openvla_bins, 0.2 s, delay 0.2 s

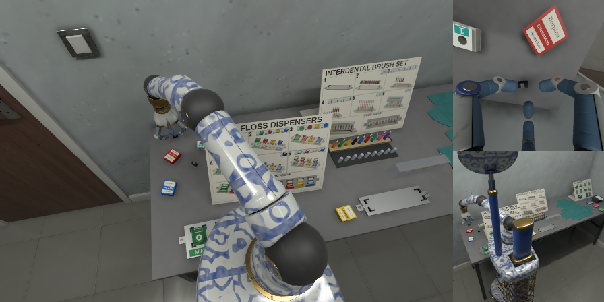R -233 -74 946, 0 55 84, -99 -10 7, 39, tips 0 -28 133, 24 13 133, -23 14 133. Base. Head -10 57. Camera 798, 0 -55 -83

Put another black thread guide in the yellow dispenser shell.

127 127 130 128 125 126 61 128 132 127 129 128 129 127 128 129 128 128 128 128 128
